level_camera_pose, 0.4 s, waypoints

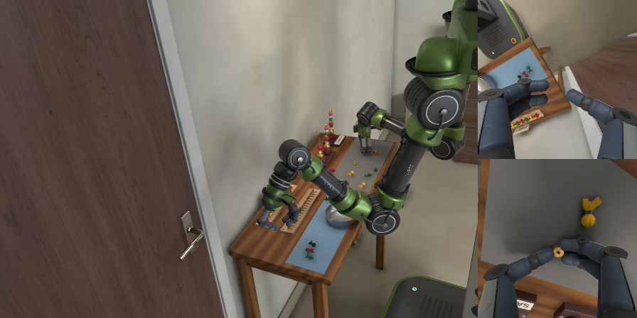R 427 1080 1752, 0 100 0, 1 0 -100, 8, tips 0 -13 128, 12 12 130, -12 12 130. L 1 850 1005, 1 100 0, -89 1 -45, 24, tips 0 21 130, 12 -20 131, -12 -20 131. Base. Camera 1880, -8 51 86, 99 15 0
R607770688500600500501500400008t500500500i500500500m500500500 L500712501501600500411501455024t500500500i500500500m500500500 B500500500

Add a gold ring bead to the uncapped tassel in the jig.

R606766688500600499501499400003t500503500i500499500m500497500 L500712501501600500411501455023m500500499
